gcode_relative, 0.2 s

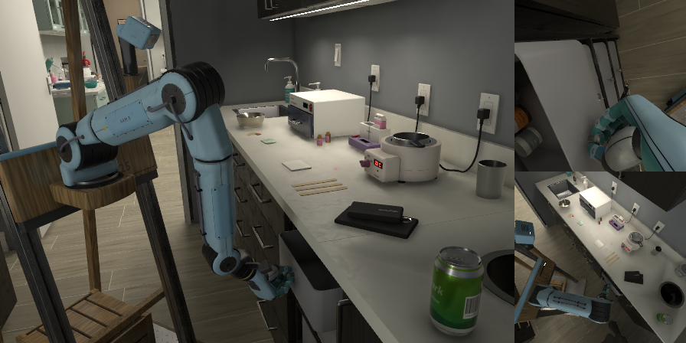R 704 130 701, 20 97 -15, 18 -18 -97, 10, tips 16 33 124, 21 56 125, 4 58 125, -12 53 122, -27 55 110. Camera 1146 -680 1306, -51 80 -32, 85 53 -5

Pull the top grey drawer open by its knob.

G91 G1 X-26.7 Y-27.4 Z0.0 A0.0 B0.0 C0.0 S0.0
M100 (middle) -0.3 -0.8 -1.2
